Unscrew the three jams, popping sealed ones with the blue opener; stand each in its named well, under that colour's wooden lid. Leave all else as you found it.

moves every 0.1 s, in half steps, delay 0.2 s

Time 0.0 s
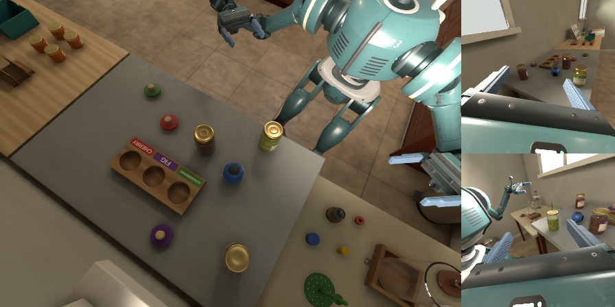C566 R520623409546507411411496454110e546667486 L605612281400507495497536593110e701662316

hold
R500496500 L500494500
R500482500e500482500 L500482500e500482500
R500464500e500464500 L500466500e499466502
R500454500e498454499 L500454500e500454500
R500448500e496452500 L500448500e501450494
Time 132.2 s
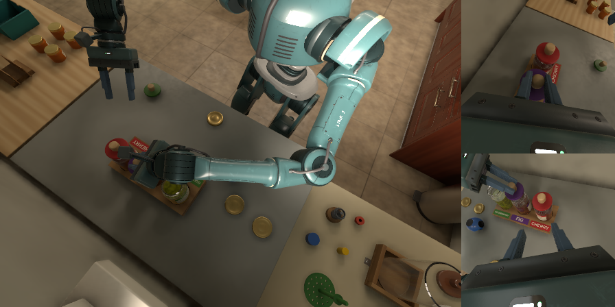C566 R426621343497574433400500505052e432580455 L437636301430565529539500592024e550612289

L500518500502500501500
L500524500
L501532498
L501542498
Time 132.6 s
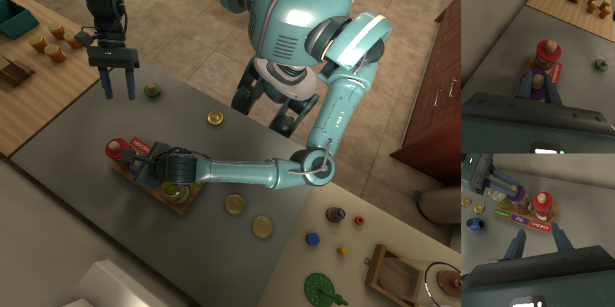C566 R426621343497574433400500505052e432580455 L437638301429564530539500592024e551613289

L499538497
L500534496
L500518496
L500502496
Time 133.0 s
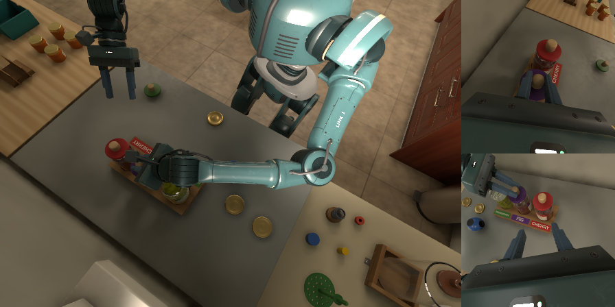C566 R426620344497574432400500505052e432580455 L437640302427562530539500592024e551615290

L501498498
L501498498
hold
hold
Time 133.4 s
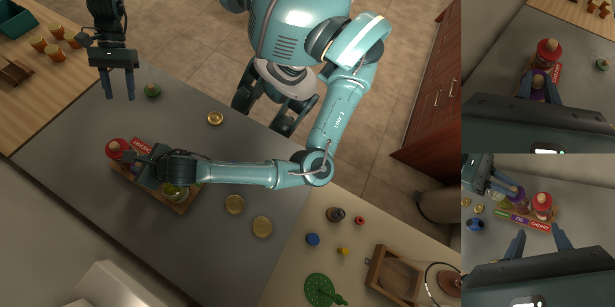C566 R426621343497574433400500505052e432580455 L437640301429564530539500592024e551614290

L500498500498500499528
hold
hold
hold
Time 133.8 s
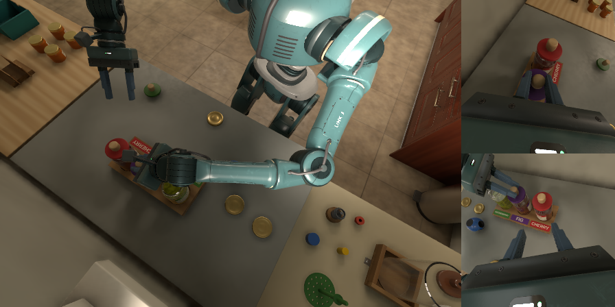C566 R426621343497574433400500505052e432580455 L437639301429564530539500592031e551614290

hold
hold
R501502503 L501498498
R501508514 L504486498
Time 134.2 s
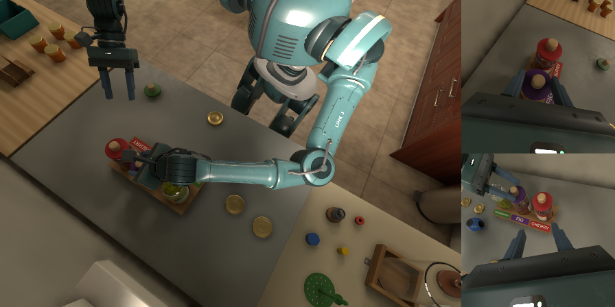C566 R426621343497574433400500505052e432580455 L437639301429564529539500592052e551614290

R501516531500502500500 L506472497
R500526556500506500500 L516452496
R501536574502508501500 L528440491
R503540583502508501500 L547450483
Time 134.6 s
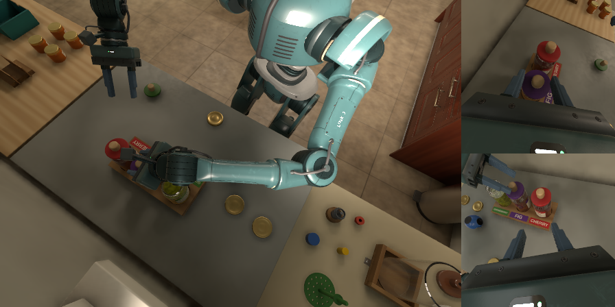C566 R426623348496574433400500506052e432581458 L438635301429564529539500592052e551612289

R503540583501508498500 L564470477
R501540582501508498500 L572482475
R500540583503506499500 L575488474
R502542584503506499500 L577492475
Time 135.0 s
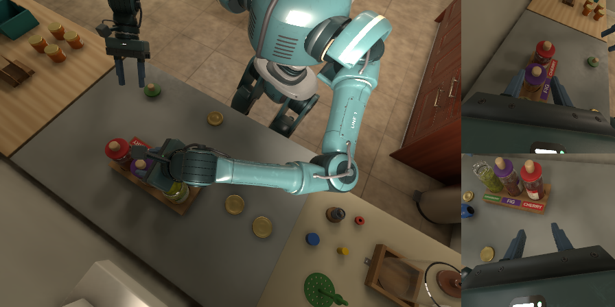C566 R426631364492574434401500512052e437586475 L448626297429564529539500592052e560609284

R503542583500508500500 L577492475
R503542583500508500500 L574490476
R501538577503506499500 L569490478
R501532561503506499500 L555494481
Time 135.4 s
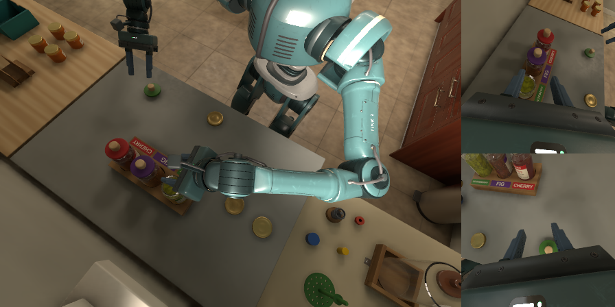C566 R426641385488575434402500518052e448592491 L467623291429564529538501592052e576608281

R502520540 L538498487
R501510519 L517500494
hold
L498500499
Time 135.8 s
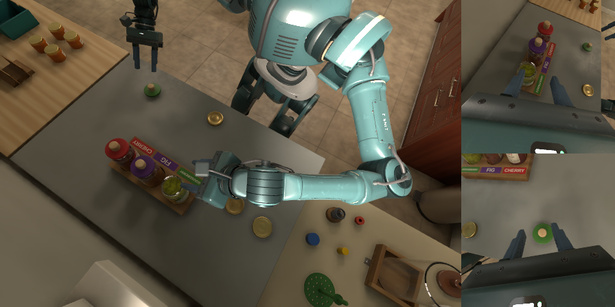C566 R427647396485575436402499522052e458595502 L477622287429564529539500592052e588608280

hold
hold
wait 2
R498514496
R496532491
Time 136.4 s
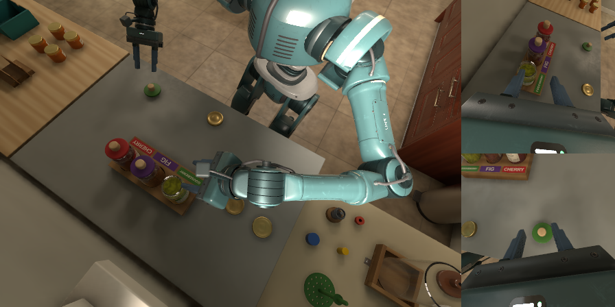C566 R426647397486575436402500521052e458595502 L477622287429564530539500592052e588608280

R496556484500502500500
R496572479
R497572482
R497560489498500499500
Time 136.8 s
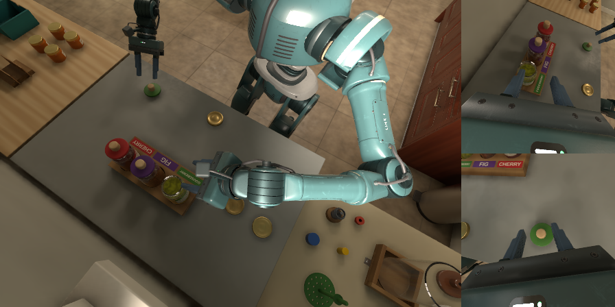C566 R425656394485575436403500522052e455595499 L477622287429564529539500592052e588608280

R499540495
R501522498
R500510500
hold
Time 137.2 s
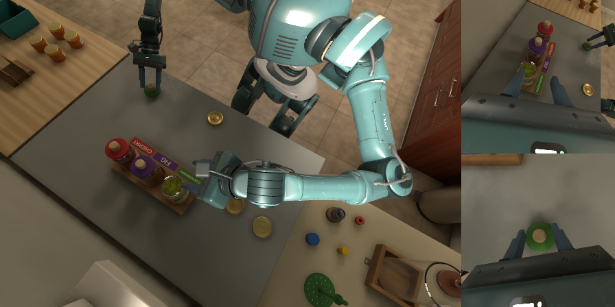C566 R425667391486575435403500522052e449595493 L477622287429564529539500592052e588608280

hold
hold
R500500500500500500460
hold
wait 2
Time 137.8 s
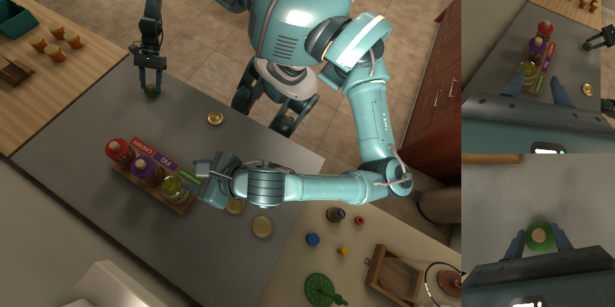C566 R425668391485575435403500522052e449595493 L477622287429564530539500592052e588608280

hold
hold
hold
hold
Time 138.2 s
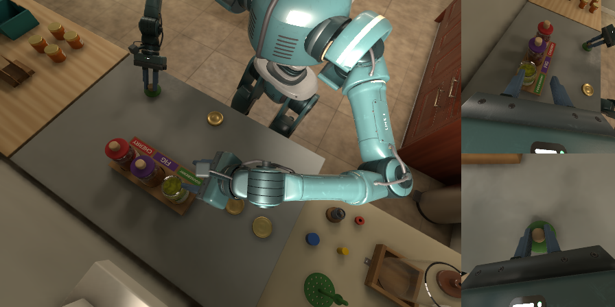C566 R425668391485575435403500522024e449595493 L477622287429564530539500592052e588608280

R500490500
R500472500
R507456483500498500500
R518446457500494500500
R527448430502492501500e461486456
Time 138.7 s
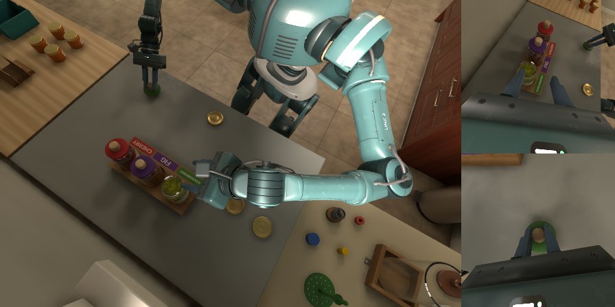C566 R425665391485575435403500522024e450595494 L477622287429564530539500592052e588608280

R532458414500490500500e449480433 Le503496499
R536466407500490500500e447478420
R536470407500490500500e452482412
R537468406499488502500e458482413
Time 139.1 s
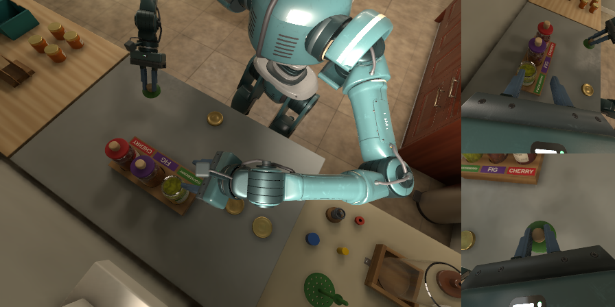C566 R430655378489575435401500517024e443592485 L477622287429564529539500592052e588607280

R538468407499488502500e465480410
R537468408500490500500e472480409
R537470408500490500500e479478405
R536470407500488500500
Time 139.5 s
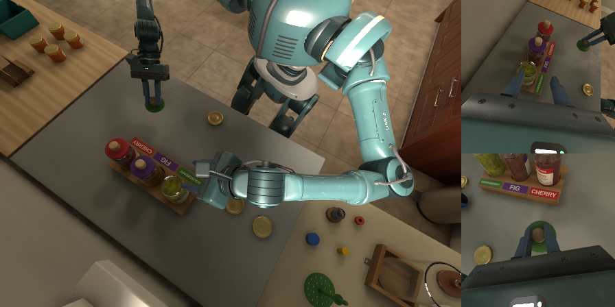C566 R439648357494575434400500508024e433588465 L477622287429564529539500592052e588607280

R536468407498488499500
R537468408498488499500
R536470410499488502500
R536470410499488502500e513482406
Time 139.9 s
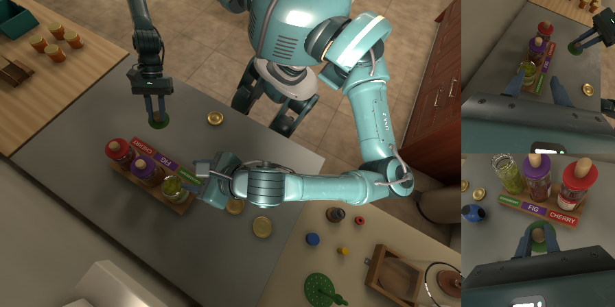C566 R446642339500576434400500501024e430584444 L477622287429564529539500592052e588607280

R537470408500490500500
R532472421500492500500
R522482446500494500500
R511490469498496499500
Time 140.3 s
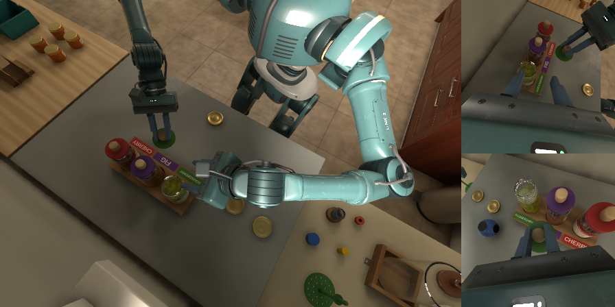C566 R455635316506576435400500491024e433581423 L477622287429564529539500592052e588607280

R504494489
hold
hold
hold
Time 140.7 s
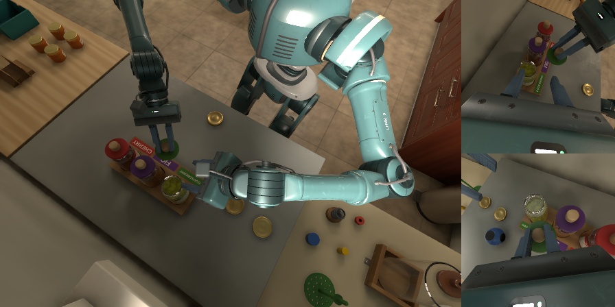C566 R458632308508575435401500488024e435581416 L477622287429564529539500592052e588607280

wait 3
R502498480
R505496459
R511492430
R514490409499500502500
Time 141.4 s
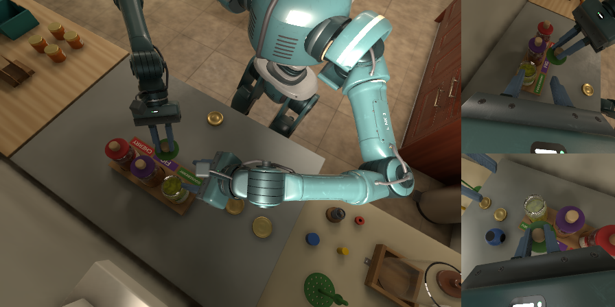C566 R458632307508575435401500488024e435581415 L477622287429564529539500592052e588607280

R515504411
R512520428
R504522461
R500518488
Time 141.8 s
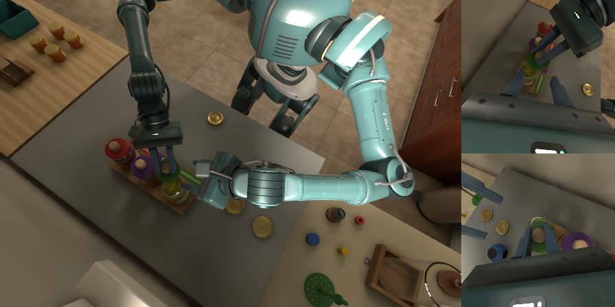C566 R461631290508576435401500487024e443583399 L477622287429564529539500592052e588607280

R498514499
R500514500
R500518500
R500524500
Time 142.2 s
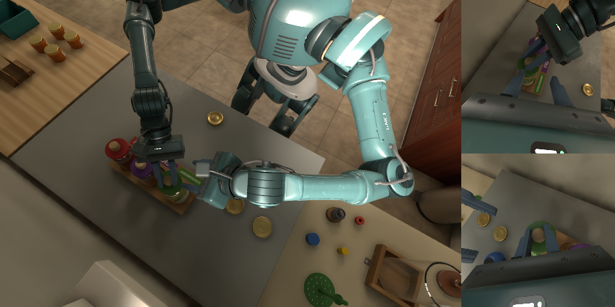C566 R462635285508575434401500487024e446587394 L477622287429564529539500592052e588607280

R500528500
R498534503
R498532503
R498524503
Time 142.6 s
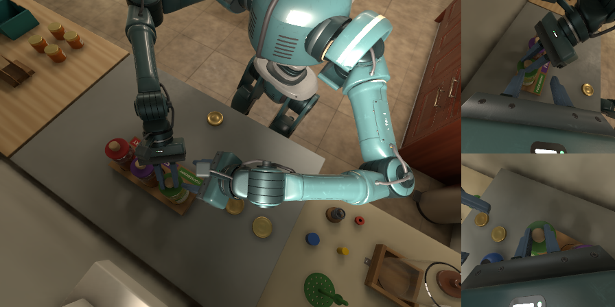C566 R462638284508574434401500487024e446588394 L477622287429564529539500592052e588607280

R498508503
R498492503
R498490503
R499488502
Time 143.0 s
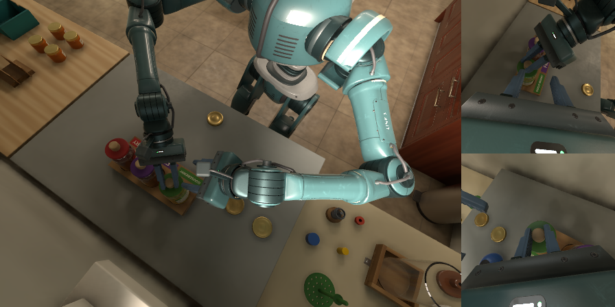C566 R462639284509574433401500487024e446589394 L477622287429564529539500592052e588607280

Re501488498
hold
hold
R500500500500500500500
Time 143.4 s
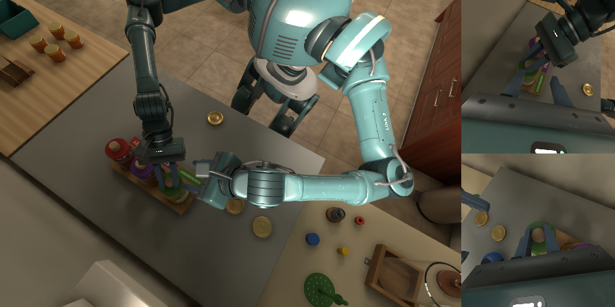C566 R462638284508575435401500487024e446588394 L477622287429564530539500592052e588607280

hold
hold
hold
R501496503500500500528
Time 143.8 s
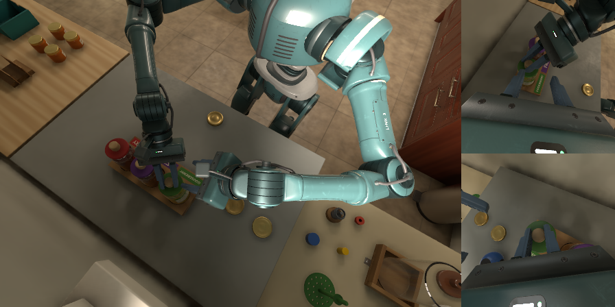C566 R462639284509576435401500488024e446588394 L477622287429564530539500592052e588607280

hold
hold
hold
hold
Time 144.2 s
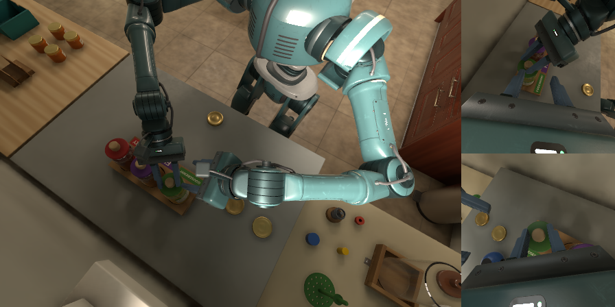C566 R462638284508575435401500488040e446587394 L477622287429564530539500592052e588607280

R500502500
R500500500
R501484503499500502500 L506498497
R499464509 L513494494
R495442525 L524490491
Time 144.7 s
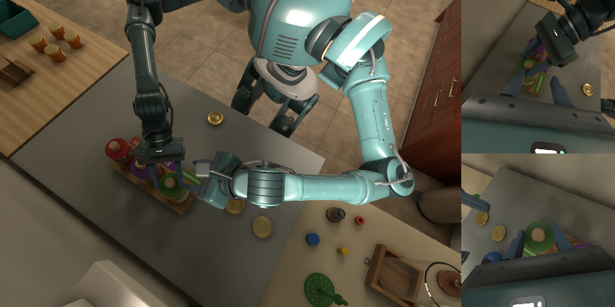C566 R462638285508575435401500488052e446588394 L477622287429564530539500592052e588607280

R493428544 L532488489
R491434567 L537486484
R489454586 L539484485
R487466597 L539484485
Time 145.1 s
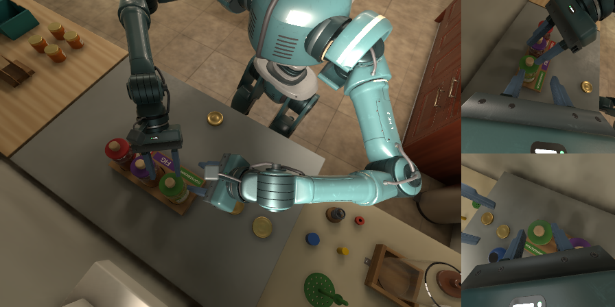C566 R461629288508575434401499488052e443581399 L481621286429564529539500592052e593606281

R487470597 L537486484
R491476576 L530488488
R493484552 L521492492
R496492527 L510496494
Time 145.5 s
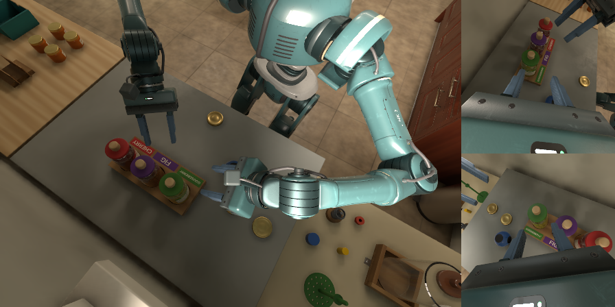C566 R459617310508575434401499488052e435575418 L491617282429564529539500592052e600604281

hold
hold
hold
hold
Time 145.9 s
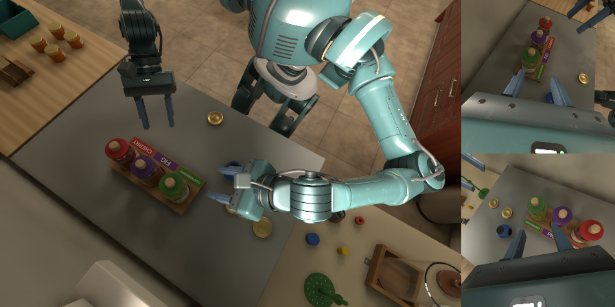C566 R458615317508575434401499487052e434574426 L494616281429564530539500592052e602604282

hold
hold
hold
hold
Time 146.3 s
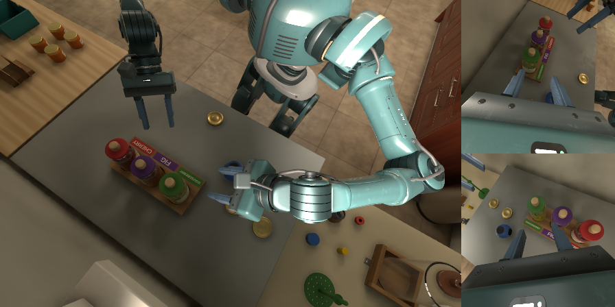C566 R458615317508575435401499487052e434574425 L494616281429564529539500592052e602604282

hold
hold
hold
hold
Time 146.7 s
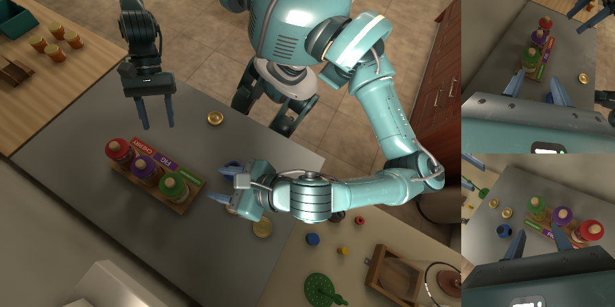C566 R458615317508575435401499487052e434574425 L494616281429564529539500592052e602604282

done
